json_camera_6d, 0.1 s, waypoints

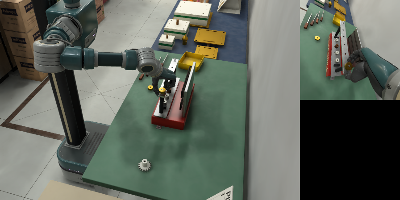R 50 -43 1169, 0 77 64, 72 -45 53, 38, tips 15 21 124, 23 73 126, 7 73 125, -10 40 66, -21 39 59. Base. Camera 918, 1 -76 -65
{"arm": {"position": [0.050, -0.043, 1.169], "rotation": [-0.697, -0.461, 0.549, 0.717, -0.446, 0.535], "gripper": 0.038, "thumb": [0.015, 0.021, 0.124], "index": [0.023, 0.073, 0.126], "middle": [0.007, 0.073, 0.125], "ring": [-0.010, 0.040, 0.066], "little": [-0.021, 0.039, 0.059]}, "base": [0.000, 0.000, 0.000]}

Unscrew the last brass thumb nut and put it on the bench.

{"arm": {"position": [0.050, -0.046, 1.170], "rotation": [-0.579, -0.519, 0.629, 0.815, -0.376, 0.441], "gripper": 0.039, "thumb": [0.015, 0.020, 0.124], "index": [0.023, 0.073, 0.126], "middle": [0.007, 0.074, 0.125], "ring": [-0.010, 0.040, 0.066], "little": [-0.021, 0.039, 0.060]}, "base": [0.000, 0.000, 0.000]}
